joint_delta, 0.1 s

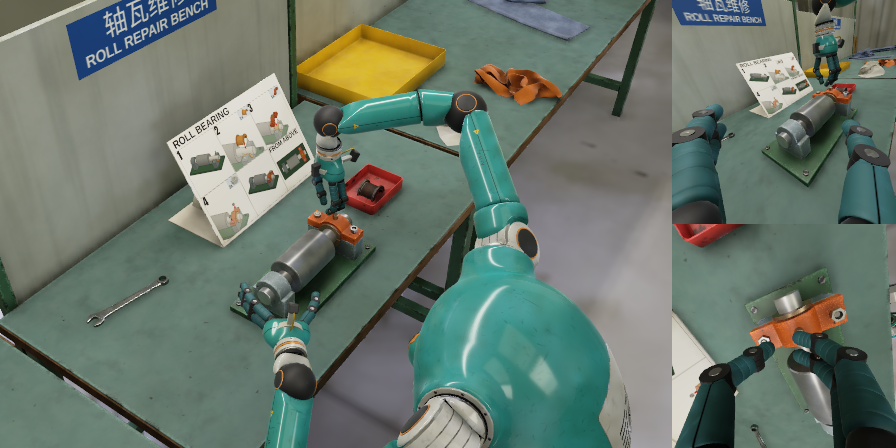R joints -22 131 44 90 -60 79 56, 491 -396 144, 0 0 -100, -83 56 0, 19, tips 0 -19 145, 12 17 146, -12 18 147. L joints 56 50 -29 138 37 -37 104, 458 -25 195, 50 -87 -7, -85 -47 -23, 126, tips 0 75 145, 12 -74 147, -12 -74 147. Torso joints 391. Base. Camera 20 917 1258, 25 -72 -65, -94 -34 2

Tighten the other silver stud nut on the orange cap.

R502482514523486509247501t500500500i500500500m500499499 B500500500
